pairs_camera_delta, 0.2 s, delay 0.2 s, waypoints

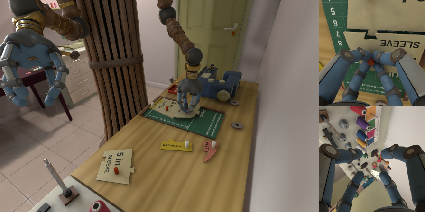R -309 -26 401, 28 93 -23, -5 -23 -97, 60, tips 0 -40 179, 39 0 179, 0 39 179, -39 0 179. L 156 17 884, -4 91 41, -26 -41 88, 9, tips 0 13 178, 14 0 178, 0 -16 178, -14 0 179. Base. Camera 557, -5 -84 -55

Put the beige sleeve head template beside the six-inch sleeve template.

R: position x=+0 y=+0 z=+0 rotation rx=+0.7 ry=-0.1 rz=-0.5 grip=-1 thumb thumb_x=+0 thumb_y=+0 thumb_z=+0 index index_x=+0 index_y=+0 index_z=+0 middle middle_x=+0 middle_y=+0 middle_z=+0 ring ring_x=+0 ring_y=+0 ring_z=+0 | L: position x=+2 y=+8 z=+10 rotation rx=-0.2 ry=+0.9 rz=+0.3 grip=-9 thumb thumb_x=+0 thumb_y=-22 thumb_z=-15 index index_x=-33 index_y=+0 index_z=-25 middle middle_x=+0 middle_y=+33 middle_z=-24 ring ring_x=+33 ring_y=+0 ring_z=-25 | base forward=+0 left=+0 turn_left=+0.0
